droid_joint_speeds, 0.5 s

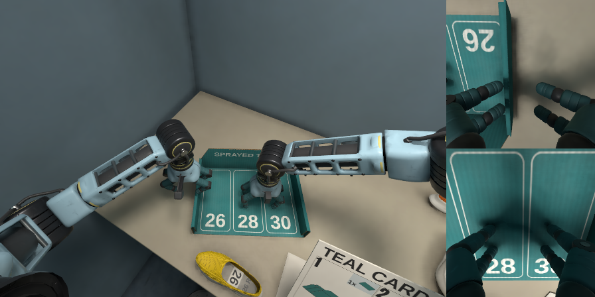R joints 86 19 -121 92 -96 57 -21, 426 -59 17, 0 0 -100, 13 -99 0, 75, tips 19 -45 131, 19 47 131, -19 40 131, -19 -46 131. L joints 27 34 -45 110 -136 102 147, 411 159 65, 0 -1 -100, -13 99 -1, 41, tips 19 26 111, 19 -30 114, -19 -30 114, -19 27 111. Torso joints 811. Base. Head 9 52. Camera 126 13 644, 61 9 -79, 15 -99 0

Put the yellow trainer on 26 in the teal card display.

[0.08, 0.04, 0.03, 0.10, 0.03, 0.06, 0.02, 0.29, 0.000, -0.002, 0.000, 0.000, 0.004, 0.000, 0.000, 0.002, 0.001, 0.000, -0.003, 0.000, 0.10, 0.04, 0.01, 0.10, 0.13, 0.10, 0.08, 0.67, 0.000, 0.000, 0.000, 0.000, 0.009, -0.009, 0.000, 0.008, -0.007, 0.000, 0.000, 0.000, 0.001, 0.000, 0.000, 0.000, 0.00, 0.00]
